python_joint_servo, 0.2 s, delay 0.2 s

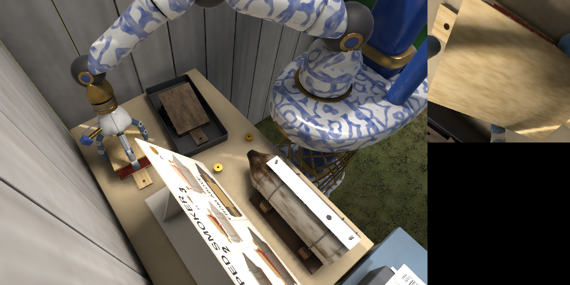R joints 34 66 22 62 -4 61 70, 616 -156 44, 1 31 -95, -1 -95 -31, 122, tips 0 -68 147, 61 34 146, -61 34 146. Torso joints 544. Base. Camera 627 330 719, -29 -47 -83, -85 53 -1
arm.servo_j([0.592, 1.143, 0.387, 1.082, -0.067, 1.069, 1.215])
arm.gripper.move(0.122)
arm.move_thumb(0.000, -0.068, 0.147)
arm.move_index(0.061, 0.034, 0.146)
arm.move_middle(-0.061, 0.034, 0.146)
torso.move(0.544)
base.move(0.000, 0.000, 0.000)

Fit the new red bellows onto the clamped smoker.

arm.gripper.move(0.120)
arm.move_thumb(0.000, -0.058, 0.146)
arm.move_index(0.063, 0.036, 0.147)
arm.move_middle(-0.062, 0.036, 0.147)
